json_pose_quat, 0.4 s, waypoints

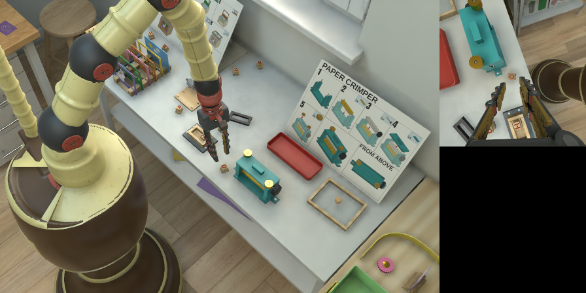R 462 -95 833, -3 -28 -96, -99 13 0, 34. Camera -84 -877 2254, 32 46 -83, 82 -57 0
{"arm": {"position": [0.462, -0.095, 0.833], "rotation": [0.106, 0.654, -0.743, 0.096], "gripper": 0.034}}

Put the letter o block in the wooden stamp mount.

{"arm": {"position": [0.462, -0.119, 0.814], "rotation": [0.114, 0.623, -0.768, 0.095]}}
